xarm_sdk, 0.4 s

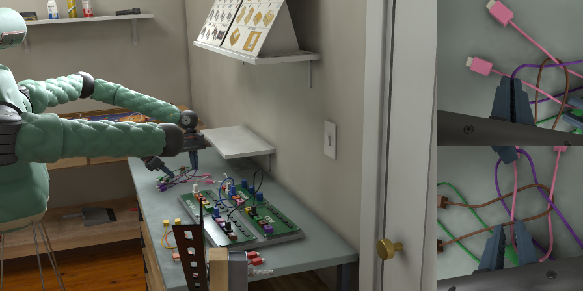R 661 470 32, 67 1 -74, 2 -100 0, 16. L 769 454 53, 1 -26 -97, -100 -5 0, 3. Base. Camera 262 -1561 745, 28 92 -28, 95 -31 -5
right.set_servo_cartesian([661.1, 469.6, 31.8, -179.9, -41.9, 1.0])
right.set_gripper_position(121)
left.set_servo_cartesian([768.8, 454.2, 52.7, -179.9, -15.0, -87.3])
left.set_gripper_position(21)
base.move(0.0, 0.0, 0.0)

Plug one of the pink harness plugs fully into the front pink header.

right.set_servo_cartesian([661.1, 469.8, 29.6, -179.8, -42.0, 1.0])
left.set_servo_cartesian([768.8, 453.8, 52.9, -179.9, -15.0, -87.3])
left.set_gripper_position(0)
